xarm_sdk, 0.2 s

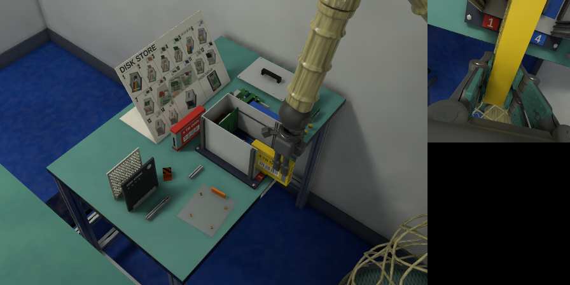R 563 -206 96, 0 -1 -100, -55 -83 1, 26. Base. Camera 699 627 1187, 6 -63 -77, -99 -10 0
arm.set_servo_cartesian([562.8, -206.4, 96.3, 179.5, -0.3, -33.6])
arm.set_gripper_position(195)
base.move(0.0, 0.0, 0.0)

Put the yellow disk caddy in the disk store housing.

arm.set_servo_cartesian([590.9, -224.9, 98.1, 179.5, -0.9, -33.6])
arm.set_gripper_position(2)
